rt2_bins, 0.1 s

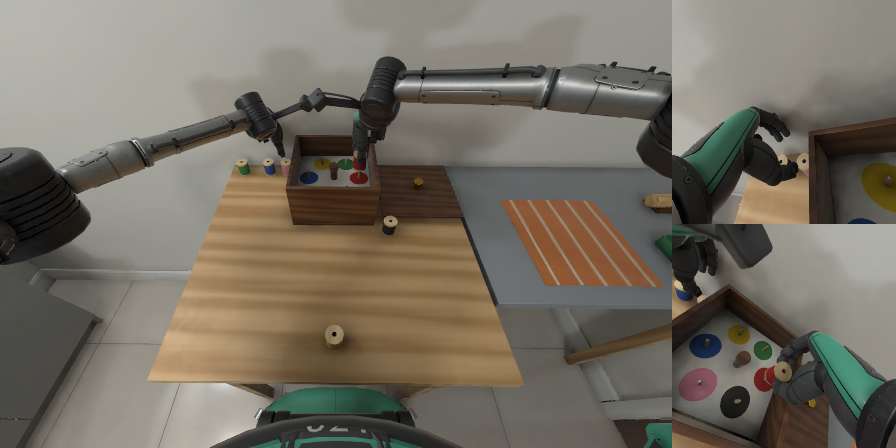R 623 -58 136, -1 0 -100, 100 -1 -1, 24, tips 15 29 124, 23 68 125, 6 68 125, -10 42 56, -22 42 51. L 722 153 98, 26 -8 -96, -91 -36 -21, 42, tips 15 -18 124, 24 -75 125, 6 -74 125, -10 -40 66, -22 -39 60. Base. Head 0 45. Camera 129 0 500, 62 0 -78, 0 -100 0

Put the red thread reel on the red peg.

0 129 128 128 128 128 128 230 128 128 128 128 128 128 128 128 128 128 128 128 128 128 128 128 128 128 128 128 128 139 128 128 128 128 128 128 128 128 128 128 128 128 128 128 128 128 128 128 128 128
